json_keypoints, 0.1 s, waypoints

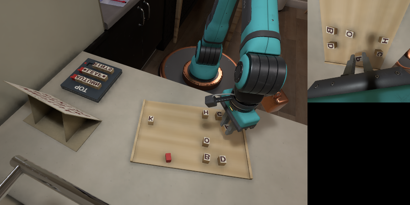R 703 -5 845, 0 0 -100, -91 -41 0, 21. Camera 1045 -190 1363, -61 -8 -79, -15 99 2
{"arm": {"points": [703.4, -5.0, 965.0, 722.0, 3.1, 845.0, 684.6, -13.5, 845.0]}}

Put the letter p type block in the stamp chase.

{"arm": {"points": [694.9, -26.2, 975.4, 703.4, -21.8, 855.3, 685.2, -30.0, 855.4]}}
